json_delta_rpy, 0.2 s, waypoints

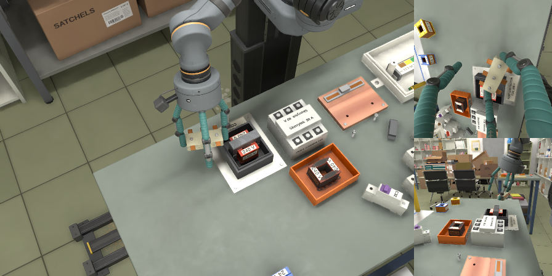R 385 -495 1148, 34 -12 -93, -72 -67 -17, 104. Camera 876 -695 2072, -48 20 -86, 47 88 -5

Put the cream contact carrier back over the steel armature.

{"arm": {"position": {"x": 19.4, "y": 55.9, "z": 0.0}, "rotation": {"roll": 0.7, "pitch": -0.1, "yaw": 10.0}, "grip": 0.79}}
